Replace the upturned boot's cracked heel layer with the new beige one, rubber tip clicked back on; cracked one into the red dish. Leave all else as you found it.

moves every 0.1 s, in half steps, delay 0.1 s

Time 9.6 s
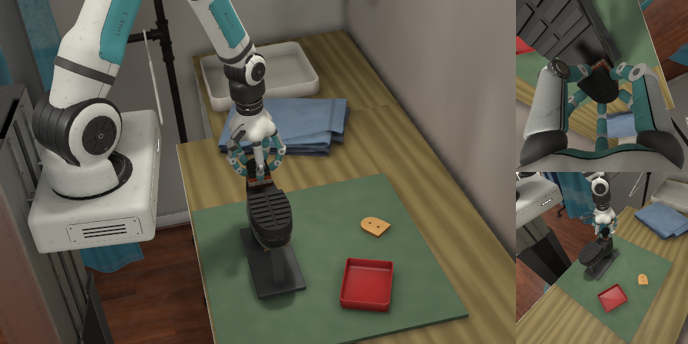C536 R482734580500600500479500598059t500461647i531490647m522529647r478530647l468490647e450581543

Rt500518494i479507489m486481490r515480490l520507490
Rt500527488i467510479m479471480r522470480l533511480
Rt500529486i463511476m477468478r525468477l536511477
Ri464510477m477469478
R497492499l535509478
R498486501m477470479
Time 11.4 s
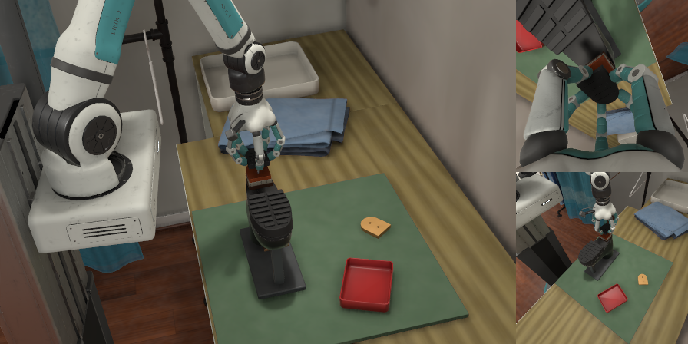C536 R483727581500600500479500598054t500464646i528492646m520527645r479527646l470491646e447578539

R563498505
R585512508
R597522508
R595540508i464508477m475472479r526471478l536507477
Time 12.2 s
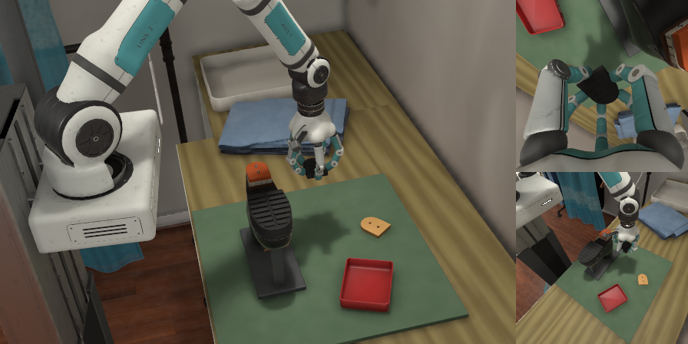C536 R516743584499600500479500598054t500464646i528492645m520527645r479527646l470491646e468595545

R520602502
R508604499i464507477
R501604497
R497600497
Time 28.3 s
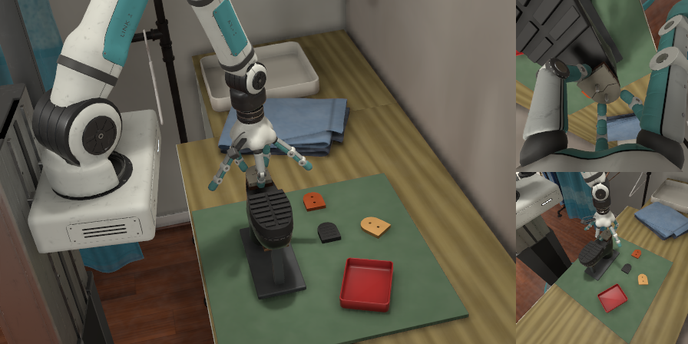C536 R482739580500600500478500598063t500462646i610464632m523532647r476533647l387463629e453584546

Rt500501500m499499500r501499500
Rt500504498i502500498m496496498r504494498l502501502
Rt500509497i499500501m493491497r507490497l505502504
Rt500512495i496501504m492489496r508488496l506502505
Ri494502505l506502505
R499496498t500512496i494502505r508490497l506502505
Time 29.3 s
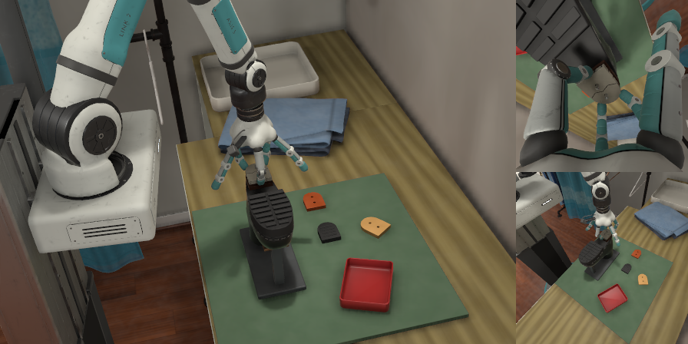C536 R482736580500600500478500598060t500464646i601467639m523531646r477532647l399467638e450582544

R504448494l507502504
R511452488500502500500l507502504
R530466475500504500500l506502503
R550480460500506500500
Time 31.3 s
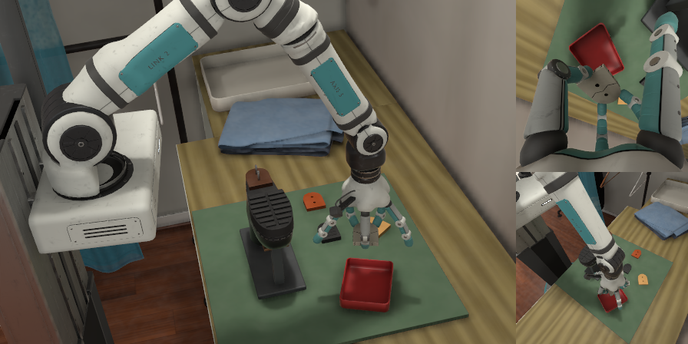C536 R540758538499600500515500599060t500464646i600467640m523531646r477532647l411471645e490610523

R501582496499508498500
R497566499499506498500
R496544499502504499500
R497524499
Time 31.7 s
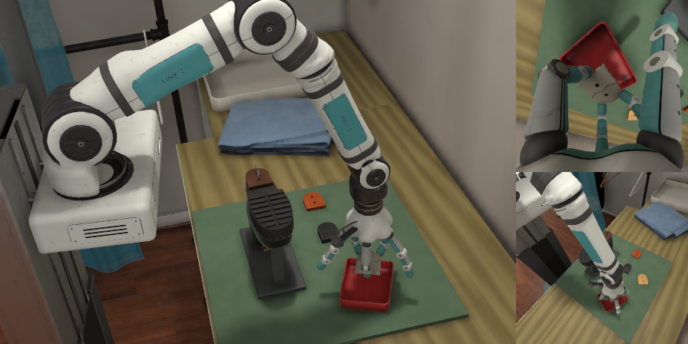C536 R540776537500600500520500598060t500464646i600467640m523531646r477532647l411471645e495623525

R499510498
Rm491492497
hold
hold
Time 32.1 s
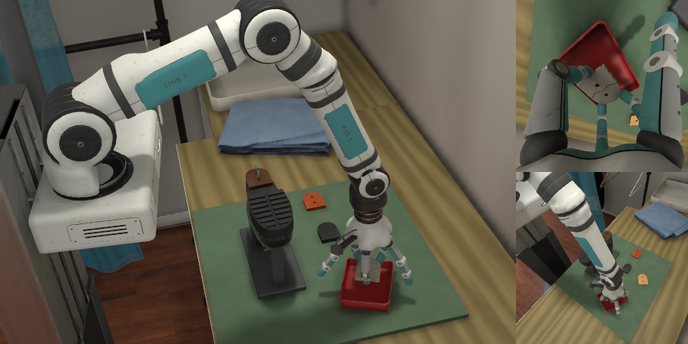C536 R540778537500600501521500598060t500464646i600467640m523531646r477532647l411471645e496624525

hold
R494506496
R492516494
R494526494
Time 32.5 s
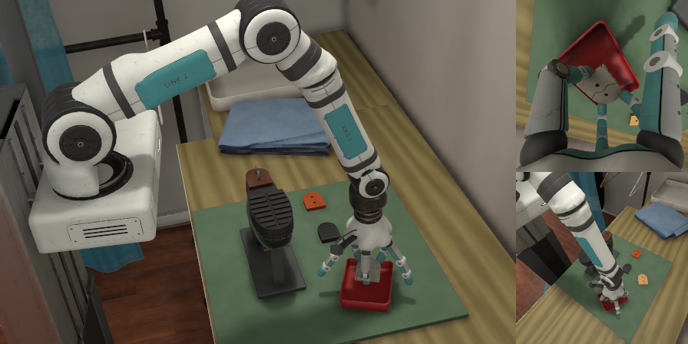C536 R539779537500600500521500598060t500464646i600467640m523531647r477532647l411471645e496626525

R496532495499502498500
R496534495
R497528497500500500500
R499520498
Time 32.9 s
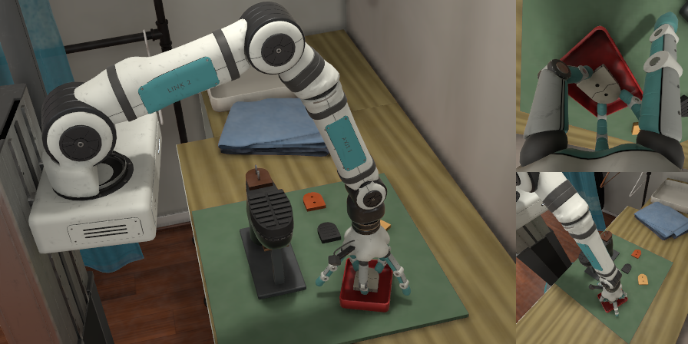C536 R539786536500600500522500598060t500464646i600467640m523531647r477532647l411471645e498630525

R499512498
R497506499
hold
hold
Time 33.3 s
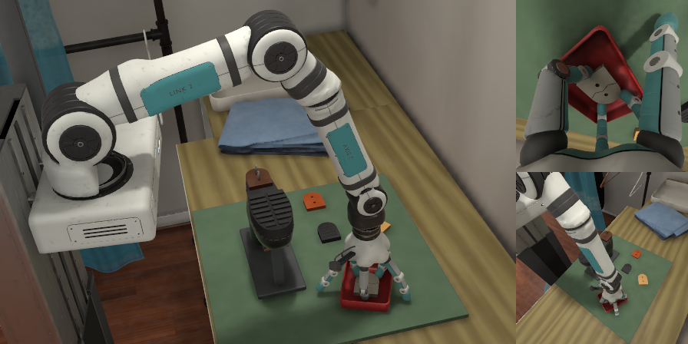C536 R539789536500600500521500598060t500463646i600467640m523531646r477531646l411471645e498633525

Rt500506498m495496498r504495498
R497500499t500501500m500500501r501500500
R497498499t500499500m500501500r500501500
Rm501501500r500501500
R499496498t500499500m501501500r500501500
R499494498m501501500
R499486498t500497500m502503500r498503500
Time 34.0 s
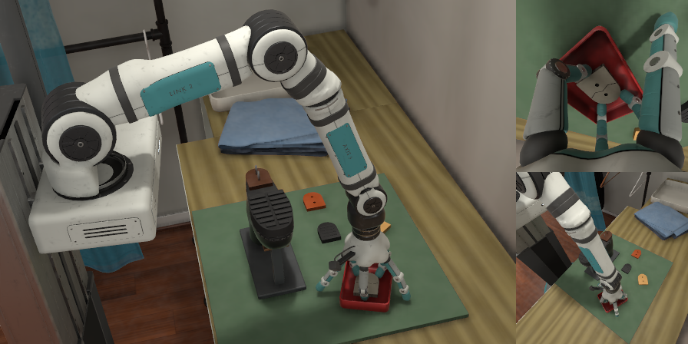C536 R539789536500600500521500598064t500461646i600467640m524532647r476533646l411471645e498633525

R497476497
R497460497t500497500i503499498l495498497
R497450499t500498500i506498495r500501500l487496492
R499456498i508498493l485495490
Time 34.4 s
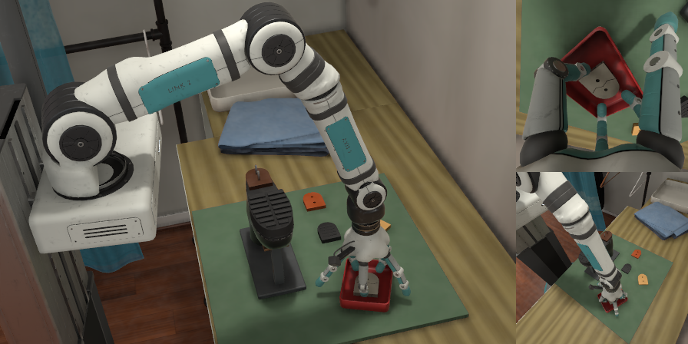C536 R539782536500600500521500598070t500458647i601467639m526535647r474536646l408470644e496626525

R497470499t500499500i507498494l487496492
R499484498i507498495r500499500l491497493
Ri505498496l492498494
R499498498l494498495
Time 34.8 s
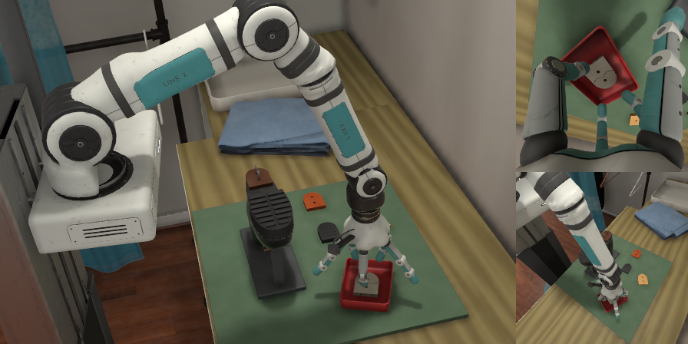C536 R539777536500600500521500598071t500457647i605466636m526535647r474536646l393465634e495623524

Ri505498495
Rt500499500i504499496
Rt500493502i500501500m504506502r496506502l504501503
Rt500482504i491503507m512518504r487518504l512504510
Rt500463502i482506511m521530502r479530502l520507514
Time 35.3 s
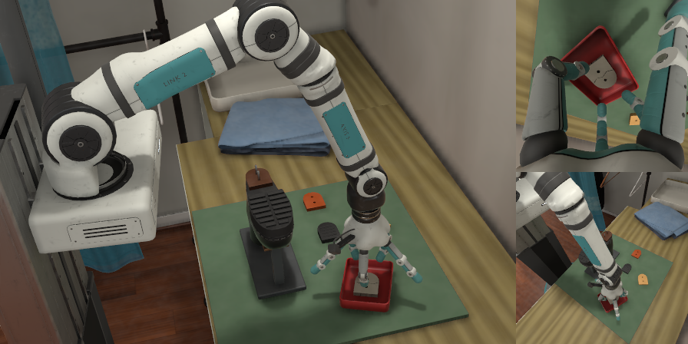C536 R539777536500600500521500598074t500455647i609465633m527536647r474536647l388464630e495623524

Rt500464499i481506511m522531498r478531498l522507513
Rt500474496i486504507m516521496r485521496
Rt500487497l509503504
Rt500495498
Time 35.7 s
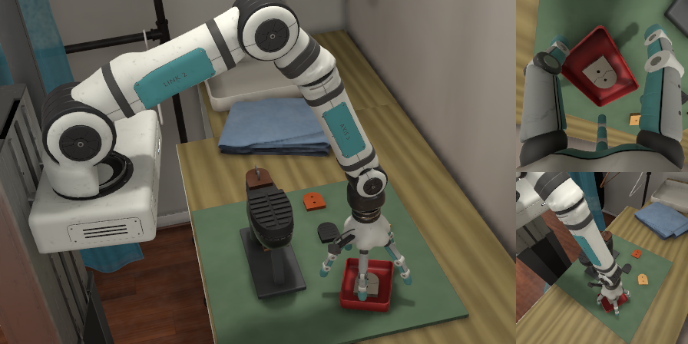C536 R539777536500600500521500598155t500415648i589471646m550569648r450569648l411471645e495623524

hold
Rt500505500i497501500m499499500r500499500l502501501
R499490503500498500500t500510500i494502500m497496500r503496500l505502500
R501484508500494500500t500512500i492503500m495494500r505493500l508503500
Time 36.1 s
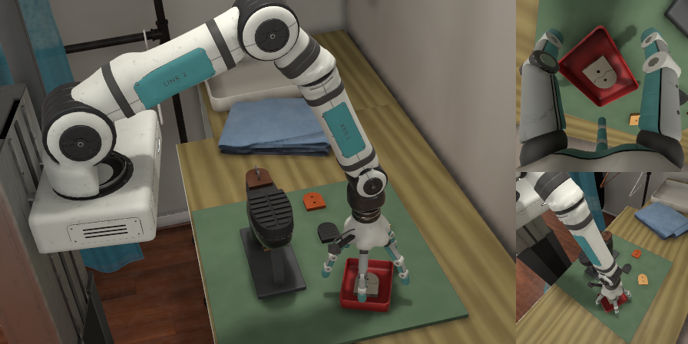C536 R539777536500600500521500598158t500413647i584472647m552571647r448571647l415472647e495622524

R505486528500482500500t500509499i491503499m494493499r506492499l510503499
R509494546500472500500t500506499i491503499m494492499r506492499l510503499
R512498555500468500500t500505500i490503500m494492500r506492500l510503500
R513498559500466500500t500504500i490503500m494492500r506492500l510503500
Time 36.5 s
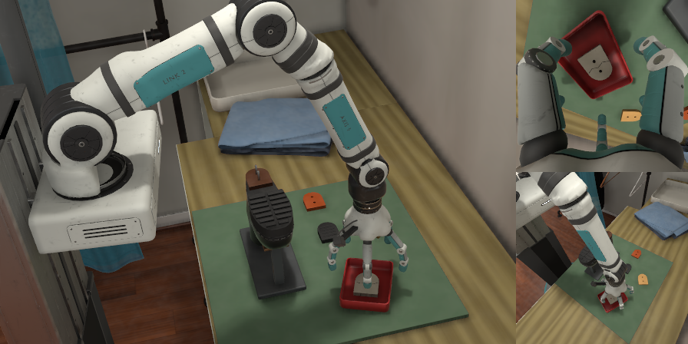C536 R540775543500600500509500600138t500424646i574476647m546563647r455562647l426476647e494622528

R511498559500466500500t500505500i490504500m494491500r506491500l510503500
R511498559502466499500t500506500i489504500m494491500r507491500l511503500
R513496559502466499500t500507500i489504500m493491500r507491500l511504500
R513498559500466500500t500508500i489503500m493491500r507491500l511504500
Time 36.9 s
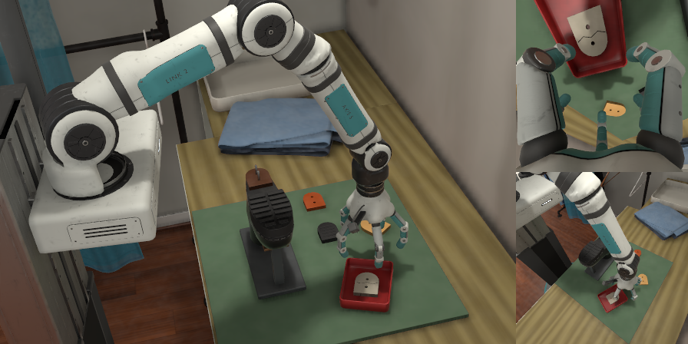C536 R544775556500600500482500598117t500431646i562480647m538553647r462552647l438480646e493626535

R511498559500466500500t500508500i489503500m493491500r507491500l511504500
R511498559502466499500t500508500i490503500m494491500r506492500l510503500
R513498557502466499500t500508500i495502500m497496500r503496500l505501500
R513498559502466499500t500509500i496501500m498496500r502497500l504501500
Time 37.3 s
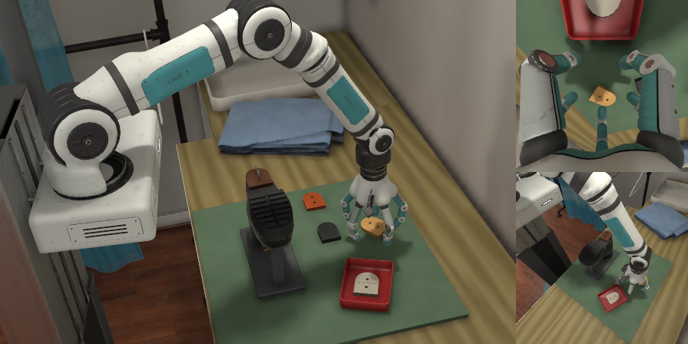C536 R547775570500600500457500590093t500441647i549484647m530542647r470542647l451484647e491631541

R511498559500466500500t500505500i498501500
R513500557500466500500t500505500m499498500
R509516547502472499500t500501500i498501500m498498500r501498500l502501500
R507530534502480499500t500506499i492503498m494493498r505492498l508503498
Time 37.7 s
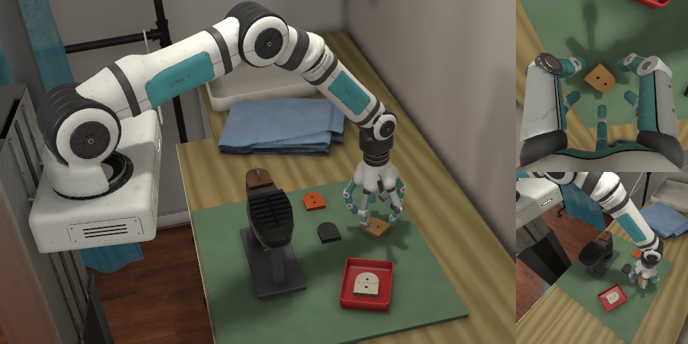C536 R550775584499600499435500576083t500449647i546485647m529539647r472539647l455485647e490639547

R503530516t500502500i500500499m500500499r500499500l499500500
R499520504t500502500i502499500m501502500l498499500
R497510499r498504501
Rr499502500
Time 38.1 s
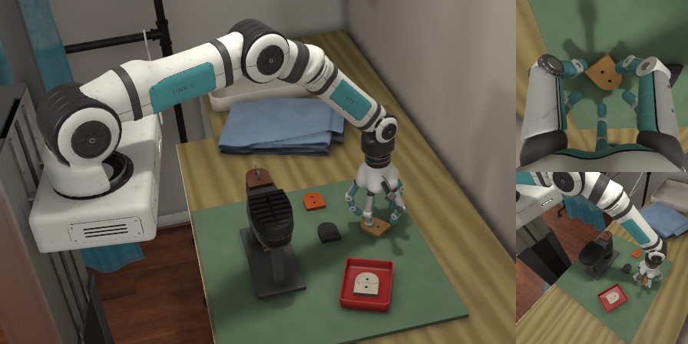C536 R551782588499600500428500569076t500452646i543486646m527537646r473536646l456486646e489648549

R499498496
R499498496500498500500
hold
hold
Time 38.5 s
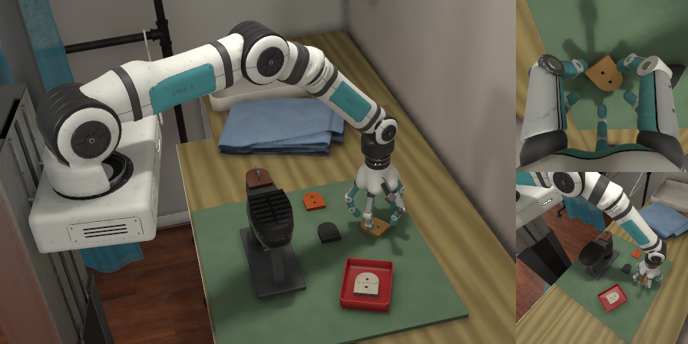C536 R552782588499600500428500569079t500452646i545485646m528538646r472538646l455485646e490648549

R494504496t500501500i499501500m499499500r501499500l501501500
R491512492499498498500t500502500i497501500m499498500r502498500l502501500
R488522489t500506499i491503498m495492498r505492498l508503498
R491528491502496499500t500500501i499500500m500499500r500499500l500500501
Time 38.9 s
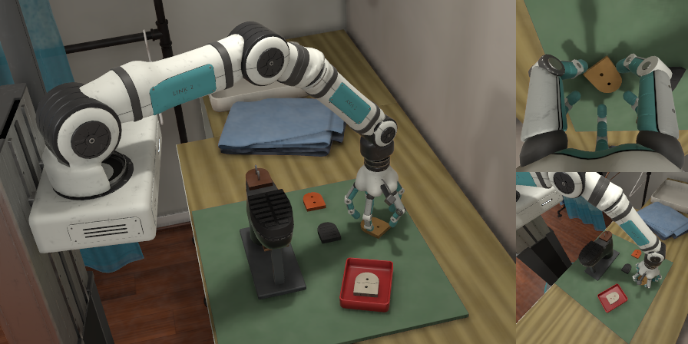C536 R551784588500600499427500568076t500454646i543486646m527537646r473537646l456486646e489649549

R494524494t500500501l499500501
R497514497t500500501i500500501m500500501r500500501l500500501
R497508497t500505500i496501501m498497501r503497501l505501500
R497504499t500506500
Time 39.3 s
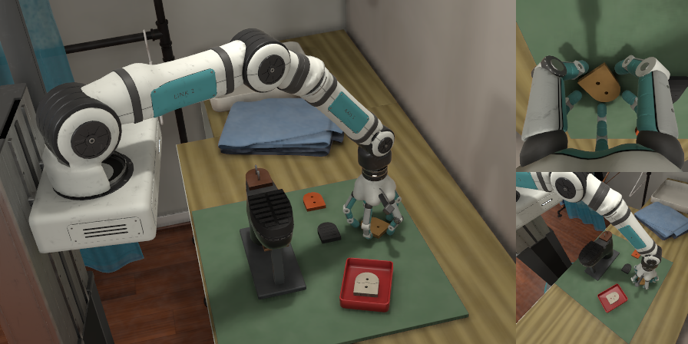C536 R550789587500600500426500567072t500456647i541487646m526535646r474535646l458486647e490653549

Rt500506500i495502500m497496500r503496500l505502500
R499498498t500506500i494502500m496495500r503495500l505502500
Rt500506500r501499500l505502500
Rt500501500i494502500m499500500l505502500
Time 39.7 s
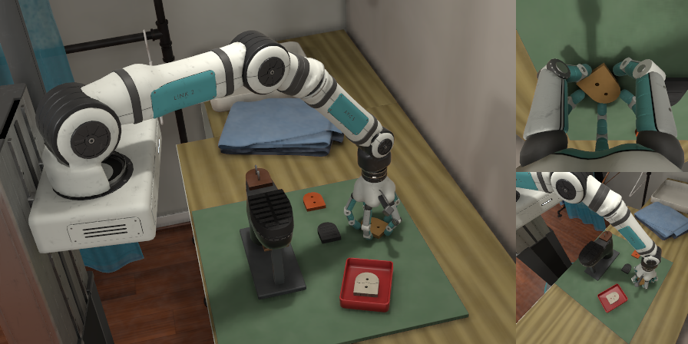C536 R550790587500600500426500567063t500461647i537488647m523532647r477532647l463488647e490653549

Rt500500499i494502500l505502500
Ri494502500l501500500
Rt500507498i495502498m496494498r504494498l505501498
Rt500512496i489504495m491487495r508488495l512503495
Rt500516494i482506491m488482492r512483492l519506492
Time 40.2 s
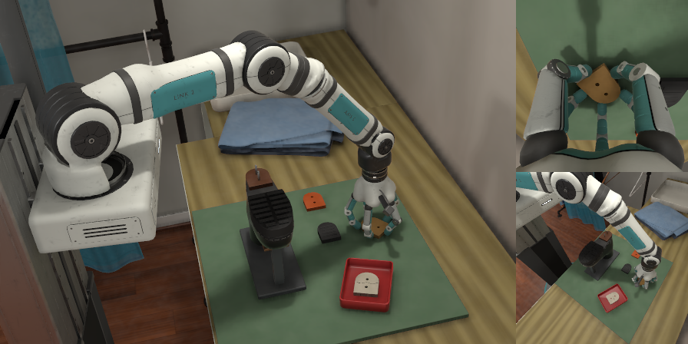C536 R550790587500600500426500567061t500463647i532490647m523531647r477532647l467489647e490653549

R497488499t500516494i482505492m487483492r512483492
R497474499
R499452498500504500500t500515495
R497432497500508500500
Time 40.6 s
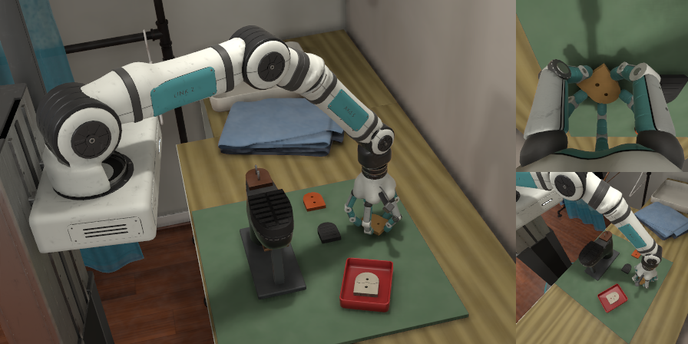C536 R550785587500600500427500568059t500463646i531491646m522530646r477531646l468490646e490648549

R495412497500510500500
R491400497500514500500
R484396497500516500500
R475396496499516503500
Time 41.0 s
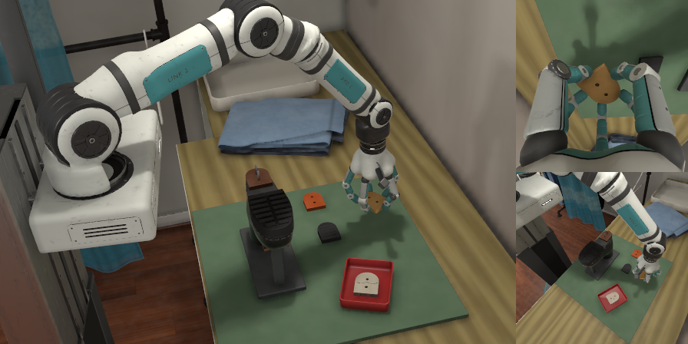C536 R549767587501600500433500574059t500463647i531490646m522530646r477531646l468490646e488633548

R466398494499518503500
R456402494500520500500
R442410492500520500500i482503493r513484493l518504493
R432420491501520502500
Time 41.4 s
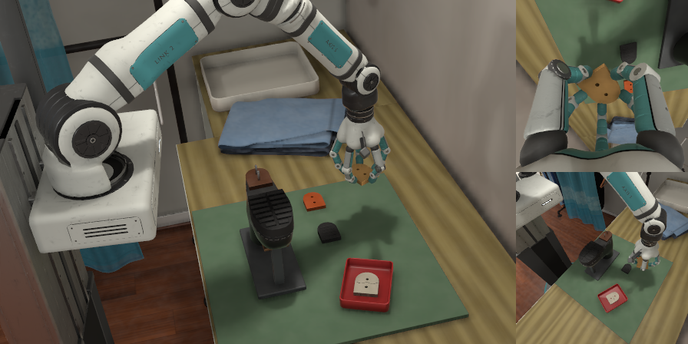C536 R540745586501600500444500583059t500463647i531490646m522530646r477531646l468490646e481612546

R421430490499520503500
R414440489498520501500
R406454489500518500500
R401464487501518502500
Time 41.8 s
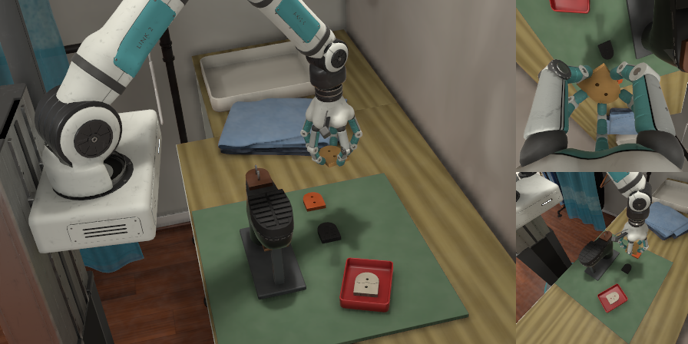C536 R520730584501600500459500591059t500463647i531490646m522530646r477531646l468490646e465591542

R397474488499518503500
R397482488501516502500
R396490486501516502500
R398496485500516500500
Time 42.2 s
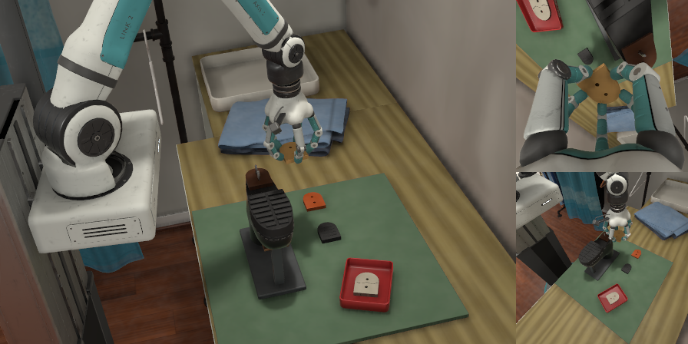C536 R500726582500600500470500595059t500463647i531490646m522530646r477531646l468490646e456583540

R412504489500512500500
R430510492499508503500
R460514494499506503500
R484516497
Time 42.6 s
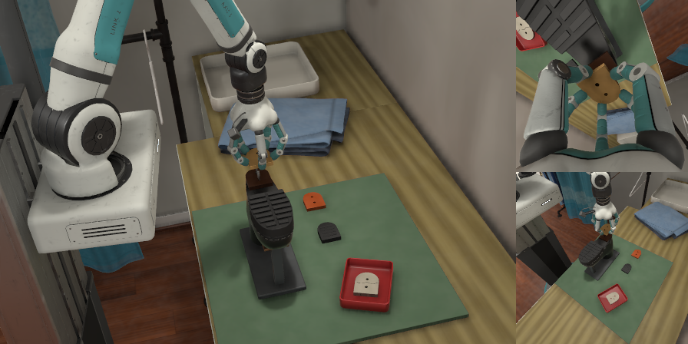C536 R482728580500600500479500598059t500463647i531490646m522530646r477531646l468490646e447578540

R497512497
Ri482503492m487485493r513485493l519503492
hold
R497498497
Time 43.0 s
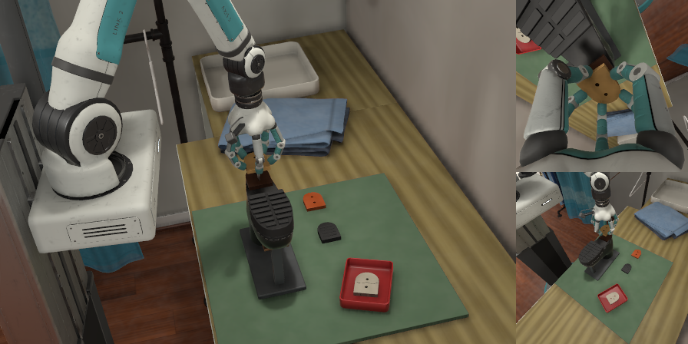C536 R482730580500600500479500598059t500463647i531490646m522530646r478531646l468490646e448579541

hold
hold
R499498498
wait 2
R497504499
R497512499
R499514498
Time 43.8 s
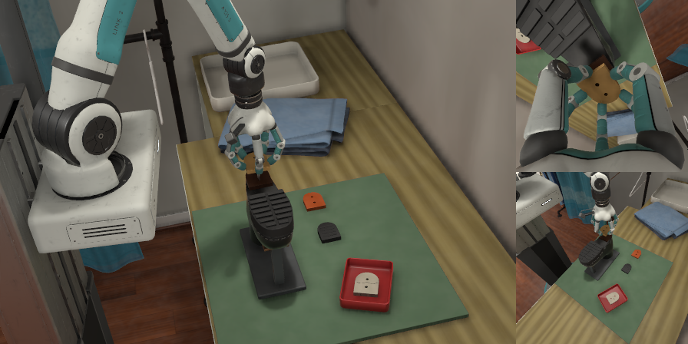C536 R481731580500600500479500598059t500463647i531490646m522530646r478531646l468490646e449580542

R499512498502500499500
R499512498
R497514499
R497518499
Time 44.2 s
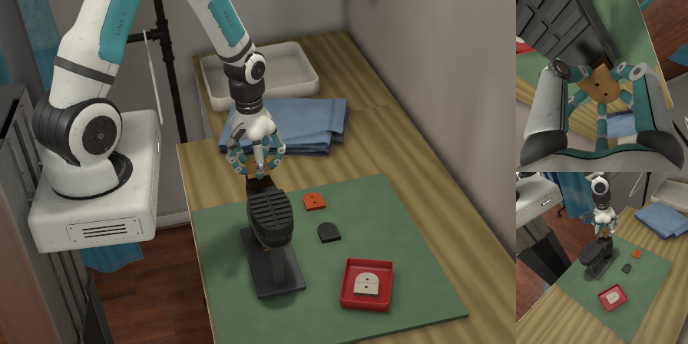C536 R482734580500600500479500598059t500463647i531490646m522530646r478531646l468490646e450581543

R499520498
R499520498
R497516497
hold
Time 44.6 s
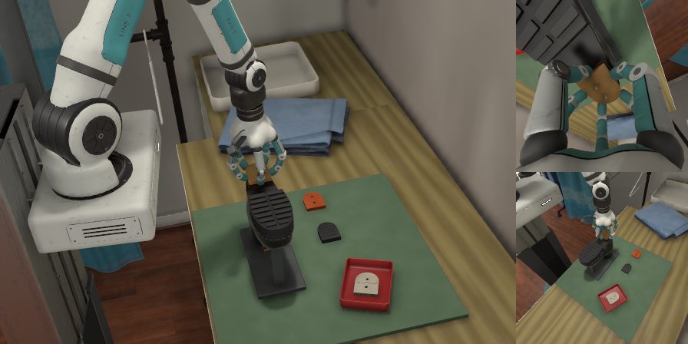C536 R482739580500600500479500598059t500463647i531490646m522530646r478531646l468490646e453585546

R499502496i481502492m486485493
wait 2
R497500499t500512496i486502494m490489495r510489495l514503494
Rt500504499i495501499m496496499r503496499l505501499
R499498498t500499500i501500500m500501500r500501500l500500501
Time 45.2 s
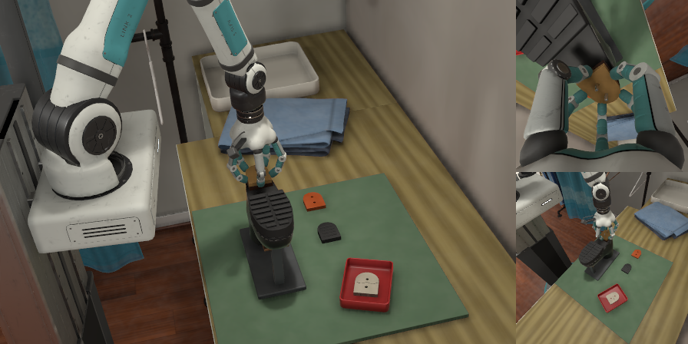C536 R482739581500600500479500598060t500463647i532490646m522531647r477531646l467490646e453585546

Rl499500500
R497496497t500499500m500501500r500501500
R497494497i500499500
R499488498t500497500i502499500m501502500r498502500l498499500
R499476498t500493500i509497500m504506500r496505500l492497500
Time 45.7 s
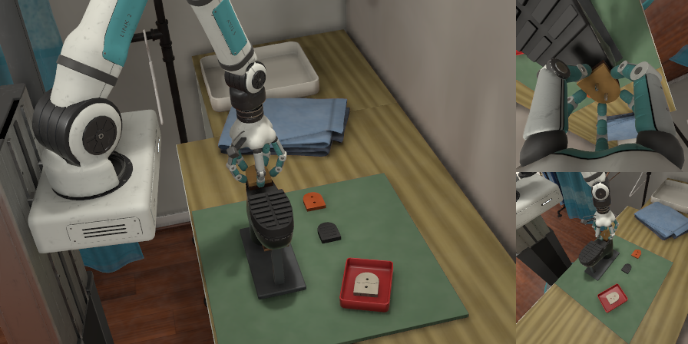C536 R482738580500600500479500598064t500461647i534489647m523532647r476533647l465489646e452584546

R497462497t500493500i511496500m505507500r495506500l490496500
R497452499i508497500m503504500r497504500l492497500
R504450505r499501500
R513454513i501500500r501499500l499500500
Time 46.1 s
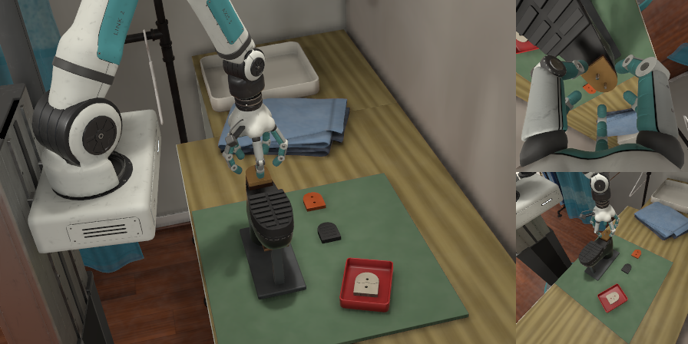C536 R482730581500600500479500598078t500454647i543486647m528538647r472538647l456486647e449580542

R529468530
R544486551
R557502563
R564512572
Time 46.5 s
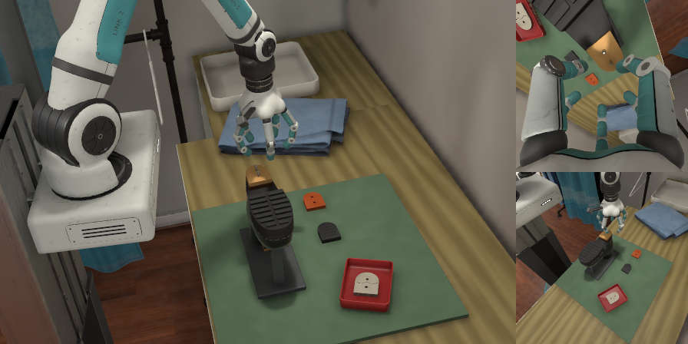C536 R490725590500600500479500598077t500453647i544486647m528538647r473537647l456486647e449580542

R564526572
R560538566
R554552560
R547564554
